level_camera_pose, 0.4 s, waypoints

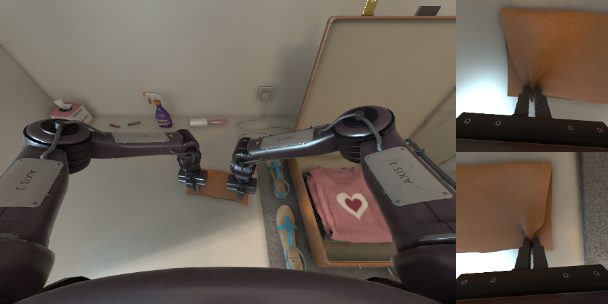R 53 699 306, -1 100 -7, 99 0 -17, 4. L -140 699 341, -1 100 -7, 99 0 -17, 8. Base. Head 0 52. Camera 725, 0 79 62, 100 0 0
R513675327499600493599500483004 L465675335499600493599500483008 B500500500 E500500

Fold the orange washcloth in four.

R514675326500600492598499483000 L465675335499600493599500483007
